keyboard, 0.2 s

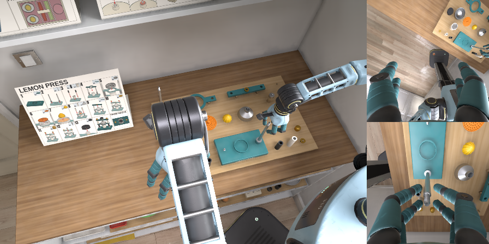R 357 997 499, 0 100 0, -25 0 97, 21, tips 18 -18 131, 19 19 131, -19 18 131, -19 -18 131. L -9 579 187, 0 100 0, 73 0 69, 112, tips 19 66 131, 19 -66 131, -19 -66 131, -19 66 131. Base. Camera 2047, 0 89 46, 100 0 0

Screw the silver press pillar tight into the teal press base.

R> a6 w6 q25 x10 thumb 0 3 0 index 0 -3 0 middle 0 -2 0 ring 0 3 0
